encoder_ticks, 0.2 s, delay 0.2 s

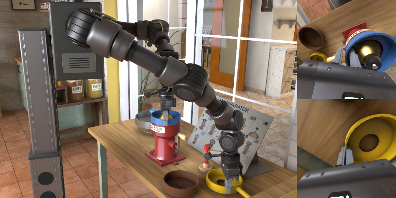R joints 65 19 -125 39 -43 14 -40, 575 -345 26, 0 0 -100, 29 96 0, 2. L joints 86 -11 -117 91 -64 -4 -6, 414 -43 211, 0 0 -100, 30 95 0, 22. Torso joints 914. Base. Camera 28 -1229 678, 24 93 -28, 97 -25 0
2785,2263,627,2488,1558,2207,1597,2,3031,1928,716,3081,1323,2005,1977,22,914,0,0,2048

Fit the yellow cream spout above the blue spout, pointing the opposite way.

2810,2290,641,2554,1543,2175,1609,0,3050,1933,729,3101,1313,2014,1984,22,914,0,0,2048
